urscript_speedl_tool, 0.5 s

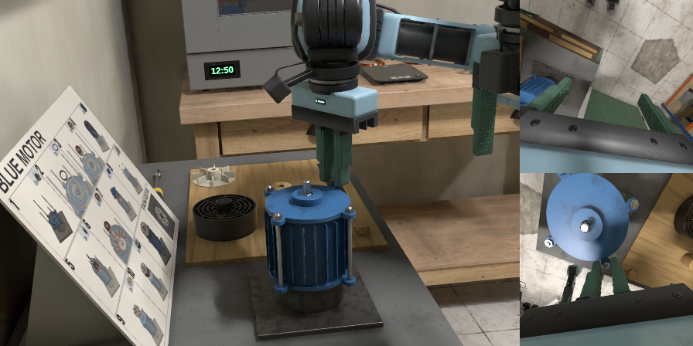R 83 312 778, 0 100 0, -66 0 75, 16. L 248 228 579, 0 100 0, 29 0 -96, 110. Base. Camera 479, -2 36 93, 100 6 0

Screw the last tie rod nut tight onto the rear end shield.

speedl(in_tool([0.000, 0.000, 0.000, 0.00, 0.00, 0.76]), a=5) # right
rq_move(240) # right
speedl(in_tool([0.000, 0.000, 0.000, 0.00, 0.00, 0.00]), a=5) # left
rq_move(0) # left
set_base([0.000, 0.000, 0.000])
